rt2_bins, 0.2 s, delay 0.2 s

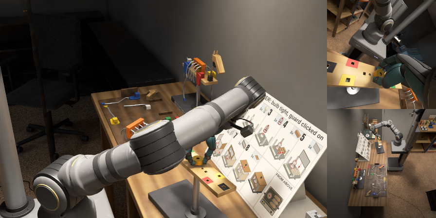R 402 32 205, -4 1 -100, -94 34 4, 18, tips 15 25 104, 22 55 105, 4 57 105. Base. Camera 39 -729 761, 30 85 -44, 94 -33 0

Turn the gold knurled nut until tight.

0 128 128 128 125 128 50 238 126 118 133 128 133 129 128 133 130 128 128 128
